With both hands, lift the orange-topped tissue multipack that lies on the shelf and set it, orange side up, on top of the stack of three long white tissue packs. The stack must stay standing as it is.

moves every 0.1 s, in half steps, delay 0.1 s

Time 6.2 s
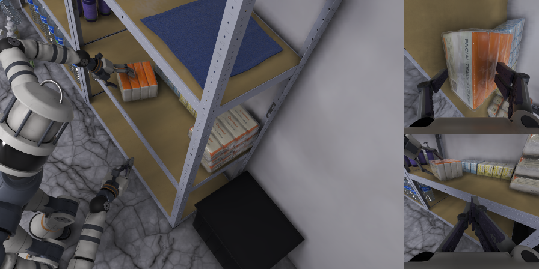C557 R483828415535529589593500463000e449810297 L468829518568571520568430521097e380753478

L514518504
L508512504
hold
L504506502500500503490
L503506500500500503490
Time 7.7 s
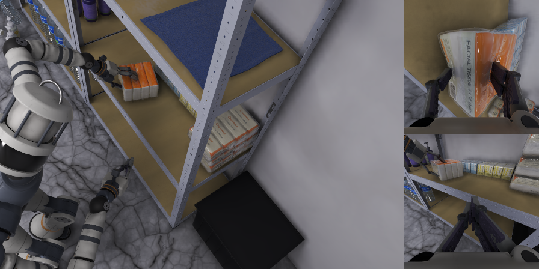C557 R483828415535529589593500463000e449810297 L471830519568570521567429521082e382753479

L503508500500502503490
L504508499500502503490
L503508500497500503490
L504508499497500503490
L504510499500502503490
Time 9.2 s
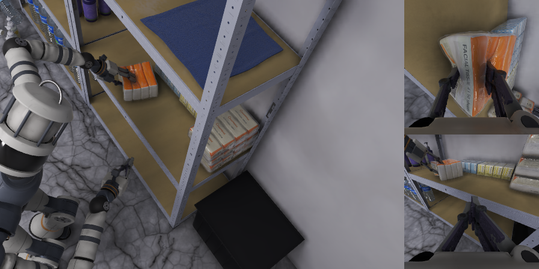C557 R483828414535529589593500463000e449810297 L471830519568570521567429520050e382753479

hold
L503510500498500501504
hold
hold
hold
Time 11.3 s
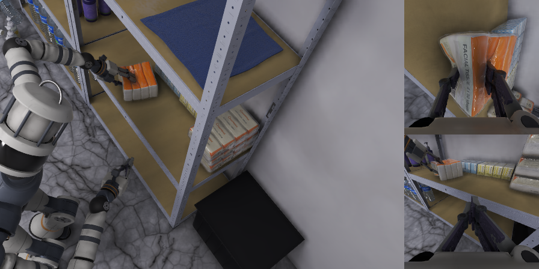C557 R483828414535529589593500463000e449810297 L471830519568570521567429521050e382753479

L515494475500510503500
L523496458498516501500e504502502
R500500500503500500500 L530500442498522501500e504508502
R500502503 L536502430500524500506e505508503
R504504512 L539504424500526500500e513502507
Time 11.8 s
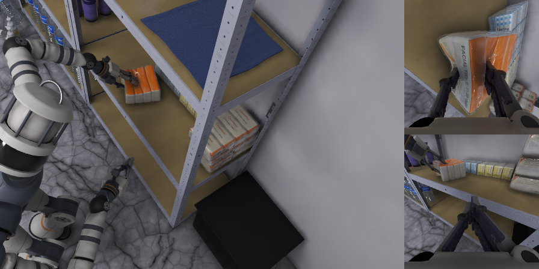C557 R483828415535528589593500463000e449810297 L474828512569571514569429514049e382752479

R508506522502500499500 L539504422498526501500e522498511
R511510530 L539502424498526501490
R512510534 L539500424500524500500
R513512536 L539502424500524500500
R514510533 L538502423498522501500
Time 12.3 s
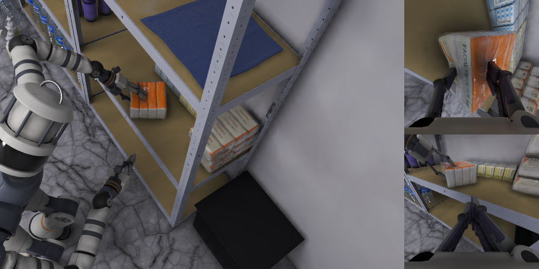C557 R486830421535527590593500463000e449811305 L485828492571571499571429499065e389751482

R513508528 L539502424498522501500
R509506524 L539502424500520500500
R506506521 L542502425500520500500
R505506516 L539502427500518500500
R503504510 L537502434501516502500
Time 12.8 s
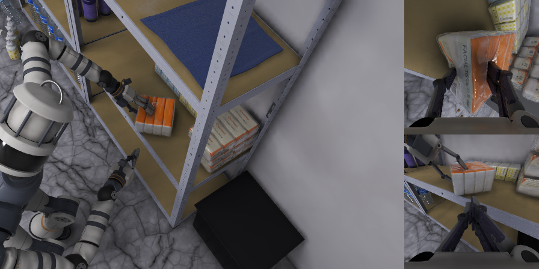C557 R488832428535527590593500463000e450810311 L493828476570571488570429488064e398749485

R502502506 L530502445501512502500
L522502457500510500500
L516502469
L508504481498504501500
L504504489
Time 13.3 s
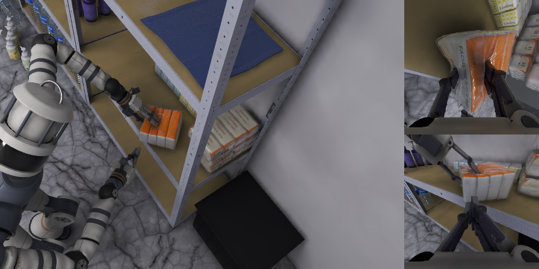C557 R489832429535527590593500463000e450810313 L500828464568571482568429482050e404753486

hold
L500504497500502500500
L500504497
hold
hold
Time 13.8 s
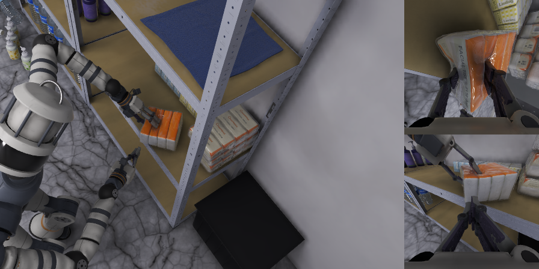C557 R489832429536527590593500463000e450810313 L501828463568571481568429481050e404753486

hold
hold
hold
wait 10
R507502515
R514506530
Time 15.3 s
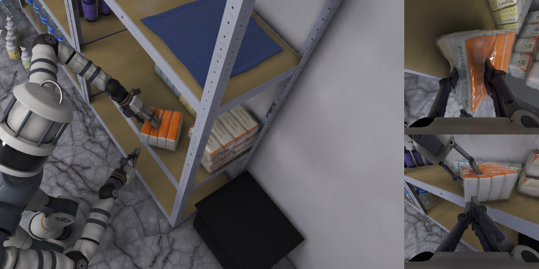C557 R489832429536527590593500463000e450810313 L501828463568571481568429481050e404753486

R521508548
R525508557
R523506556
R517502546
R509500534
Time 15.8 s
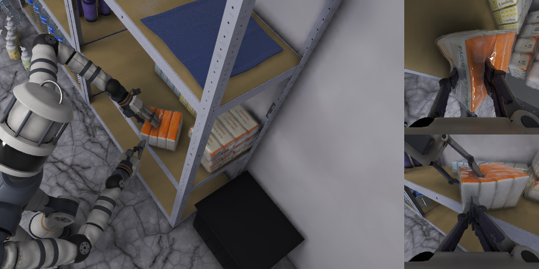C557 R494834442535526590593500463000e451804329 L501828463568571481568429481050e404753486

R506500523
hold
hold
hold
R502486506 L499492493499502498500
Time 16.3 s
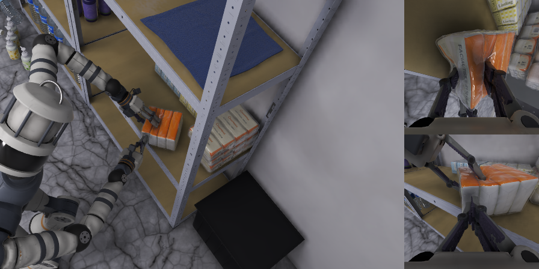C557 R495834445536526590593500463000e450803333 L501828464568571482568429481050e404753486

R502470506 L499478493497502497500
R501448504 L499462493497502493500
R499434506 L499450493496502488500
R499438506 L497452493497502487500
R501454504 L497464493497502490500
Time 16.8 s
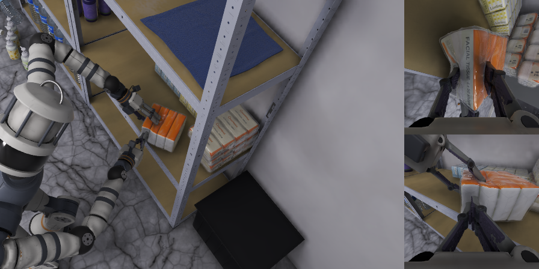C557 R495826445536527589593500463000e454800330 L501821464571567481565426482049e401751485

R503474503 L498480494
hold
hold
R501496504
hold
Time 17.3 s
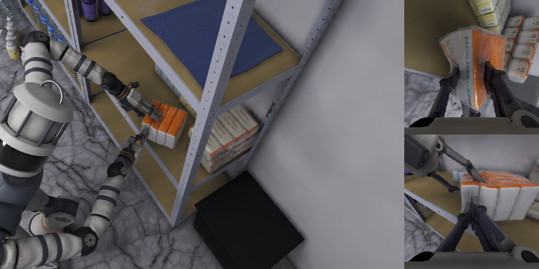C557 R495820445535527589593500463000e456797329 L501817464574564480562423483049e399749485

hold
hold
hold
hold
hold
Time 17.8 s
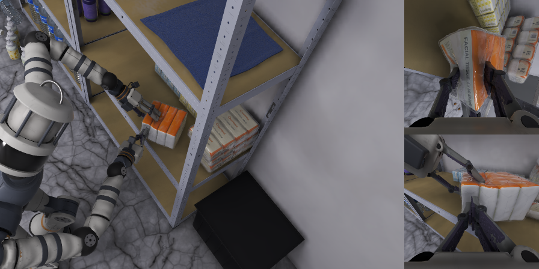C557 R495820445535527589593500463000e456797329 L501817464574564480562423483049e399749485

hold
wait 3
R501482502 L496484488
R499464498 L493468485
R496442495500498500500 L490446482499500498500
R493426495500496500500 L487430484
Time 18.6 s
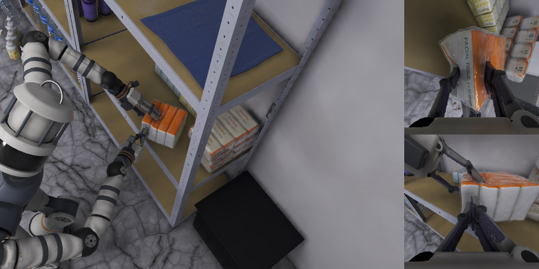C557 R494816444535527589593500463000e459795327 L500813463574564480562423483049e396748484

R490406498500496500500 L486408486499500498500e456490484
R491390502500496500500 L486392489499500498500
R496382508500496500500 L489384496499500498500
R504382515 L498384501
R522386518500500500500 L521388504499504498500
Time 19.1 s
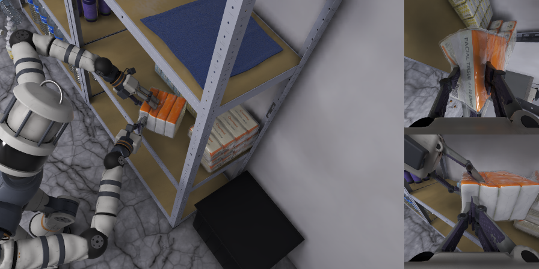C557 R493791444532528590594500466000e468778325 L498788463575564482562423485049e388745481

R544396516500506500500 L544398500499508498500
R572424503500512500500 L574424489499510498500
R592448492502518499500 L594450476499514498500
R603476478502522499500 L606478463500516497500
R603496471502524499500 L604498454499516496500
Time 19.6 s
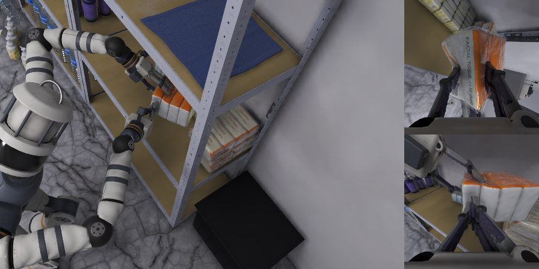C557 R508771444540529587591500458000e470763328 L514769462572565477562424481049e411747487

R596512466500524500500 L598512449499516496500
R586522466500522500500 L586522451500514497500
R570528472499518498500 L568526457500512497500
R555532476499516498500 L551530464500510497500
R539532484500514500500 L534530472
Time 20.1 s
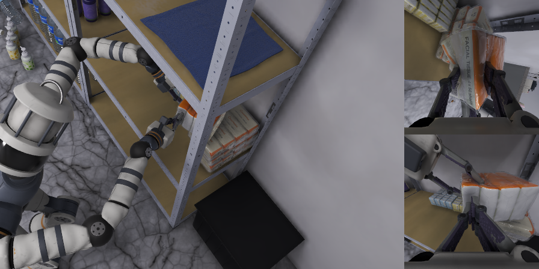C557 R527775436553529580583500444000e470764328 L535773453570564470559424475049e432753486

R528530490502510499500 L522530480499506498500
R516526497502508499500 L514528486
R510522500 L516526487
R500510497 L529516492500506500500
R492500491 L545508492
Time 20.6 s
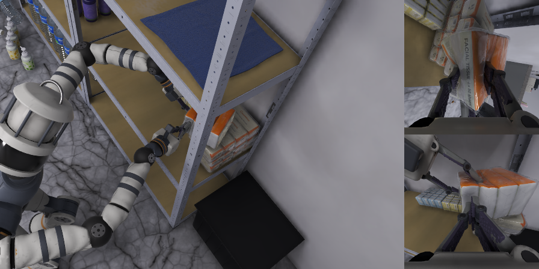C557 R533782432560529575578500438000e469769329 L543779449570563467557423473049e438756484

R481492474 L553506493498506501500
R469488456 L554506497500504500500
R463486445 L554506500
R464486447 L554506500502502499500
R471490454 L546508499502502499500
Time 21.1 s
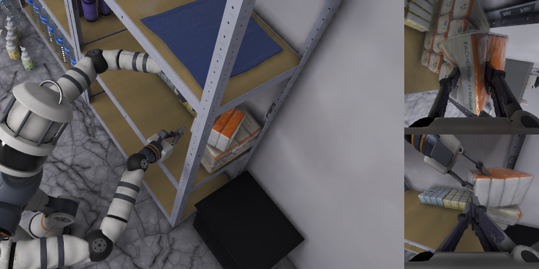C557 R527780424560528575578500437000e471773318 L554779448568564463556423471049e450759479

R479494465 L536508499502502499500
R489496483 L520508502
R498498494
hold
hold
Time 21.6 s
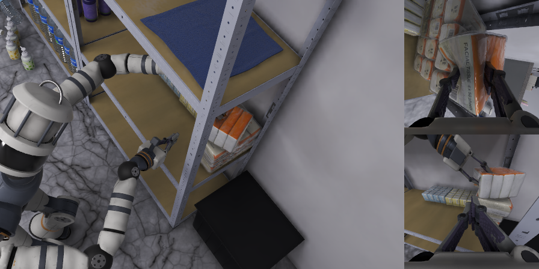C557 R522779417560528575578500438000e471774310 L560779448567564462556423469049e456759476

hold
hold
hold
R503502500
hold
hold
R501502502
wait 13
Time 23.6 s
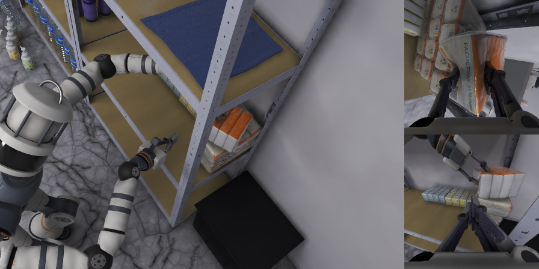C557 R522779417560528575578500438000e472774310 L560779448567563462556423469049e456759476

hold
hold
hold
hold
hold
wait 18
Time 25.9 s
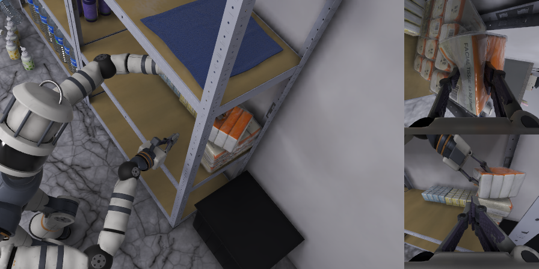C557 R522779417560528575578500438000e472774310 L560779448567563462556423469049e456759476

L506508501500500500540
L504508499500500500540
L504508499500500500540
L506508501500498500540
L506508501500498500540e503508497
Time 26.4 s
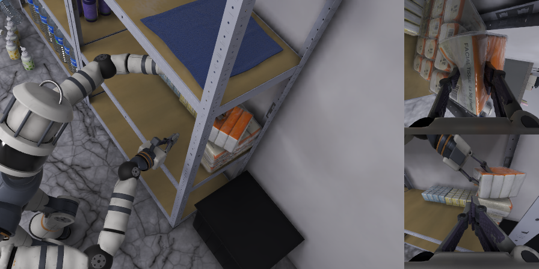C557 R522779417560528575578500438000e472774310 L560779448567563462556423470049e456759476

L504508499502500499540e503512497
L503506500502500499528e502508499
L501504502
L500502503500500500500
hold
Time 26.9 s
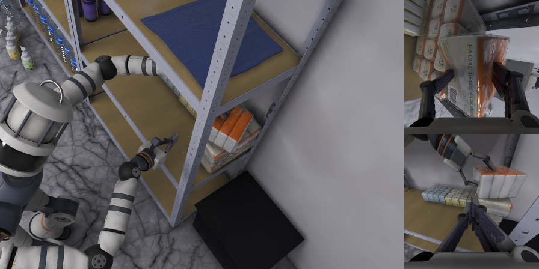C557 R522779417560529575578500438000e472774310 L561780448568563463556423470087e457761475

L501502502
hold
hold
L491492505
L478482510
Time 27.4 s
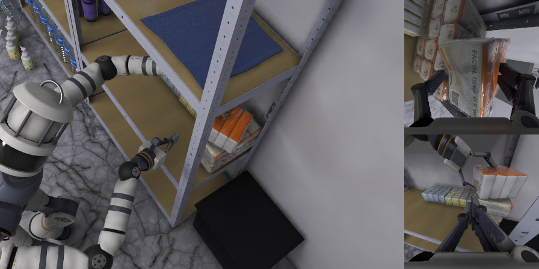C557 R522779417560529575578500438000e472774310 L561780448568563462556423470106e457761475

L461466519499500498500
L446456523497500497500
L433452526496500495500
L426456524497500493500
L435466519495502494500
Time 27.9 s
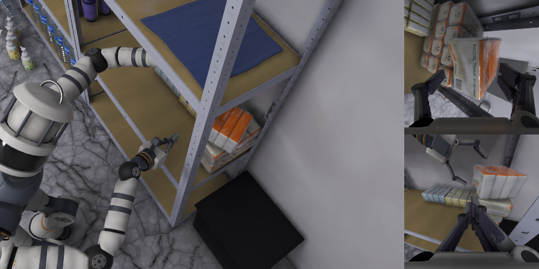C557 R522779417560529575578500438000e472774310 L550772453569561462554421471106e446757481

L449478513496502495500
L469488507497502497500
L486496501
hold
hold
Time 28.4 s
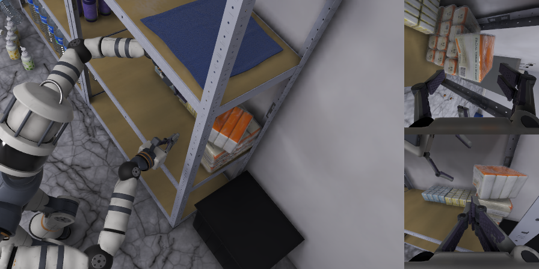C557 R522779417560529575578500438000e471774310 L539766456572557461550418472106e433753485

hold
hold
L500500500
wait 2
R490496488
R480490475
R468484461
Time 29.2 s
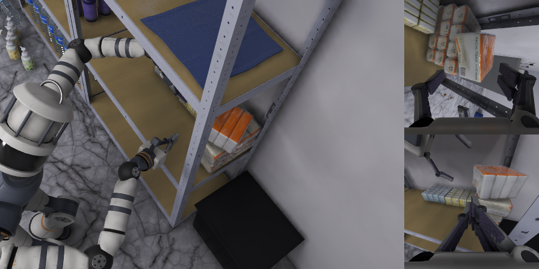C557 R522779417560529575578500438000e472774309 L539767456572557460550418472106e434753485

R462480453500500500540
R457480447500500500540
R457480447498500501540
R465484457498500501540
R475488469500500500540
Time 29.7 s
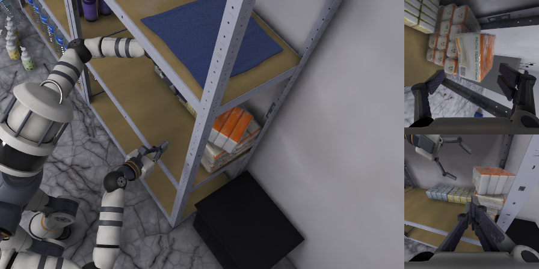C557 R512774405560529575578500437000e471774297 L539767456572557460550418472106e434753485

R486494483500500500540
R497498493500500500540
R500498500500500500540
R500500500500500500540
R498500501500500500540
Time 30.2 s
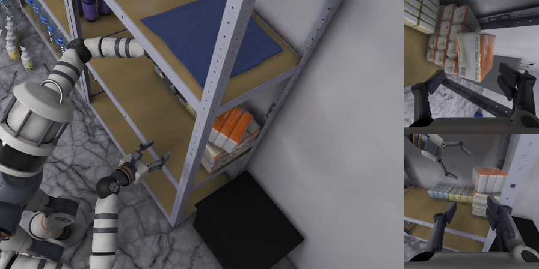C557 R509772400560529575578500437089e470774292 L539767456572557460550418472106e434753485

R498500501500500500527
hold
R500500500
hold
hold
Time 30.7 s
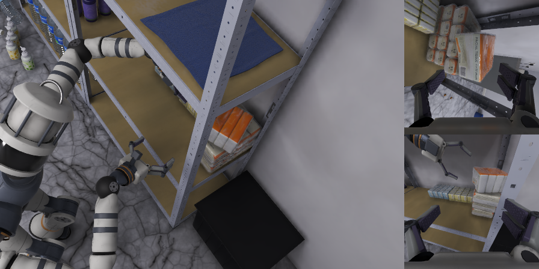C557 R509772400560529575578500437120e471774293 L539767456572557460550418472106e434753485

hold
hold
hold
hold
hold
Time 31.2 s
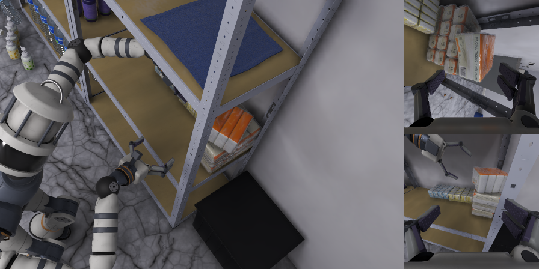C557 R509772400560529575578500437120e471774293 L539767456572557460550418472106e434753485

done
